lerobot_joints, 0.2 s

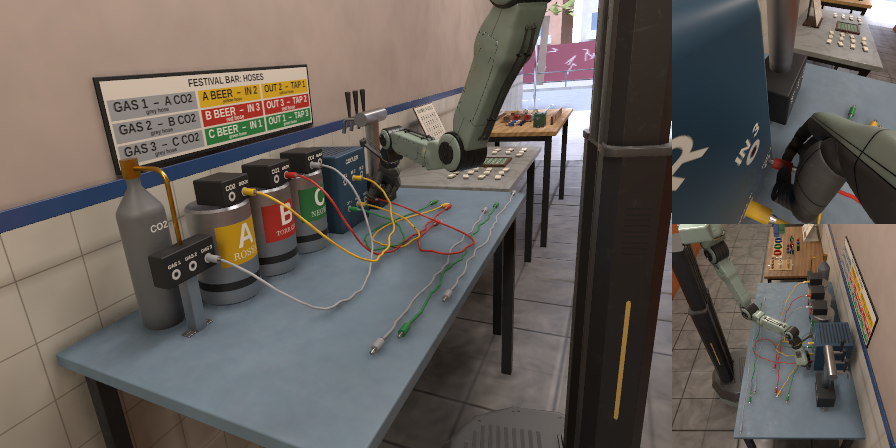R joints 48 23 74 -4 -70 66, 534 -469 865, 47 22 -86, -20 -92 -35, 1, tips 22 42 127, 24 70 130, 8 54 76, -14 52 67. Torso joints 739. Base. Camera 130 1064 1309, 32 -90 -31, -95 -31 -9
{"j1.pos": 48.5, "j2.pos": 22.8, "j3.pos": 74.0, "j4.pos": -3.6, "j5.pos": -70.1, "j6.pos": 65.9, "grip.pos": 1, "thumb_x.pos": 22.4, "thumb_y.pos": 41.7, "thumb_z.pos": 126.9, "index_x.pos": 24.3, "index_y.pos": 69.9, "index_z.pos": 130.2, "middle_x.pos": 8.4, "middle_y.pos": 54.1, "middle_z.pos": 75.5, "ring_x.pos": -13.6, "ring_y.pos": 51.6, "ring_z.pos": 67.5, "t1.pos": 739.1, "forward.pos": 0.0, "left.pos": 0.0, "turn_left.pos": 0.0}

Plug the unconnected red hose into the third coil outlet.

{"j1.pos": 48.1, "j2.pos": 23.1, "j3.pos": 73.5, "j4.pos": -3.8, "j5.pos": -69.8, "j6.pos": 66.2, "grip.pos": 0, "thumb_x.pos": 26.0, "thumb_y.pos": 59.8, "thumb_z.pos": 117.4, "index_x.pos": 28.5, "index_y.pos": 52.0, "index_z.pos": 119.3, "middle_x.pos": 8.4, "middle_y.pos": 54.2, "middle_z.pos": 75.6, "ring_x.pos": -13.6, "ring_y.pos": 51.6, "ring_z.pos": 67.6, "t1.pos": 739.1, "forward.pos": 0.1, "left.pos": 0.0, "turn_left.pos": 0.0}
